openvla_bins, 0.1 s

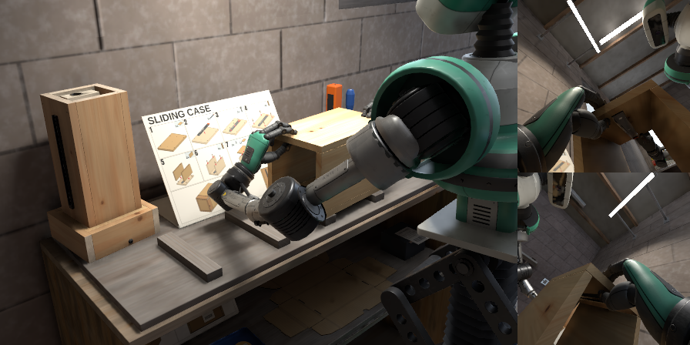R 304 -138 1393, -84 33 -43, -10 -87 -47, 11, tips 14 43 122, 23 70 125, 6 69 125, -10 43 56, -22 42 51. L 81 -83 1272, 85 -26 46, 4 91 42, 11, tips 15 -42 123, 24 -68 125, 7 -67 125, -10 -43 57, -22 -41 51. Base. Camera 1454, -3 -92 -38

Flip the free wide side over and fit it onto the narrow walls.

128 129 129 128 128 128 0 128 128 128 128 128 128 128 128 128 128 128 128 128 128 128 128 129 128 128 128 128 0 128 128 128 128 128 128 128 128 128 128 128 128 128 128 128 128 128 128
